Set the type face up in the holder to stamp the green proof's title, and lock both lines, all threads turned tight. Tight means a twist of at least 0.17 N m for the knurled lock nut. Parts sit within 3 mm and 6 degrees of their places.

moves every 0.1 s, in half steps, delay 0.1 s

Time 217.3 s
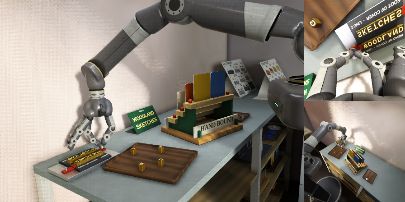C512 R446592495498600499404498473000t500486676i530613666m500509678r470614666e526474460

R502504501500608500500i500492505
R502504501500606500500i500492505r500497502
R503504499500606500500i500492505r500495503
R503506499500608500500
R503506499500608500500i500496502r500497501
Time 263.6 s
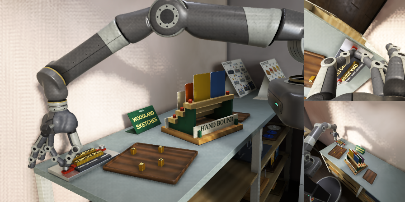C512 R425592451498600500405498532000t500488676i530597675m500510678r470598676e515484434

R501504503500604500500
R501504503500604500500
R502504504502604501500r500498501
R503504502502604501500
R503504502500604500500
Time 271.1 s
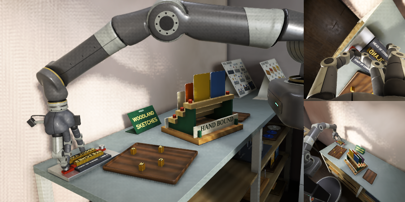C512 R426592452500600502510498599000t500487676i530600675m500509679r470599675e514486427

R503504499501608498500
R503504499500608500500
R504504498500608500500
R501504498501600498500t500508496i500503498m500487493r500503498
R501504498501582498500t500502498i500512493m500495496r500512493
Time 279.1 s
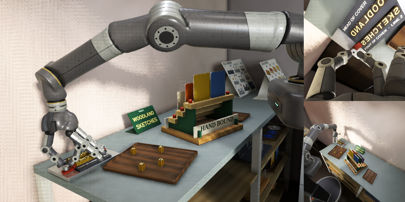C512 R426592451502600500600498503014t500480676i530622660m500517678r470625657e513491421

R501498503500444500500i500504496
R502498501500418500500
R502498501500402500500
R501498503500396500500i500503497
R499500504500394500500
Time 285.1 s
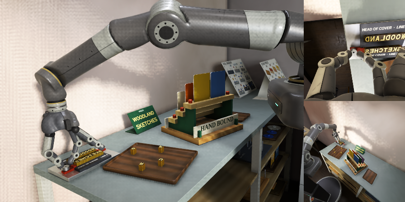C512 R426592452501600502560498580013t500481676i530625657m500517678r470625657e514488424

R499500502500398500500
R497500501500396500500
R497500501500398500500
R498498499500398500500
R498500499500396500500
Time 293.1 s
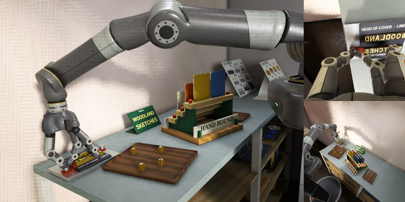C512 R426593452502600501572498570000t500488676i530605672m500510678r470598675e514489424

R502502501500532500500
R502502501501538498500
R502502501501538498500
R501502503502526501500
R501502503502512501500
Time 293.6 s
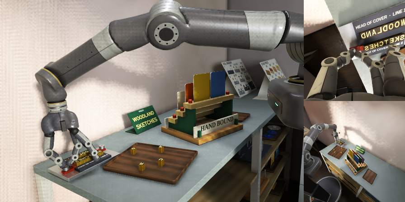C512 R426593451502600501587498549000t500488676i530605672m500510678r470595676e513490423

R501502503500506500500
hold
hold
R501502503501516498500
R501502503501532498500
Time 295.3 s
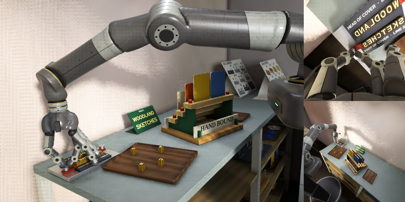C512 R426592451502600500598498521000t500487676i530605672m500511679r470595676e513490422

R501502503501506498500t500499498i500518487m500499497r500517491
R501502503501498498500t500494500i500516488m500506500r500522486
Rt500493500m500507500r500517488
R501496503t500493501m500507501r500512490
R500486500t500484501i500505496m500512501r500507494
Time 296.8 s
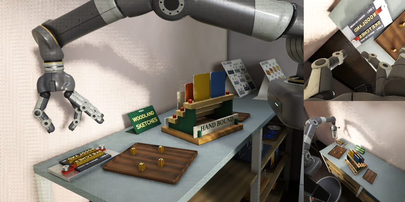C512 R427561451500600501598500519042t500466676i530625657m500531678r470625657e518472419

R500498500
hold
hold
hold
hold
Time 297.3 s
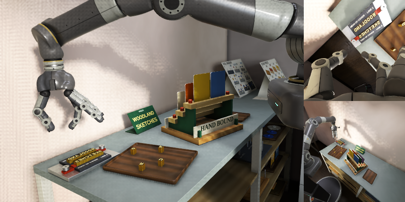C512 R427560451500600501598500519042t500466676i530625657m500531678r470625657e518472419

hold
hold
hold
hold
hold
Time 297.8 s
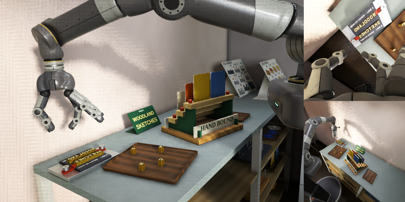C512 R427560451500600501598500519042t500466676i530625657m500531678r470625657e518472419

done
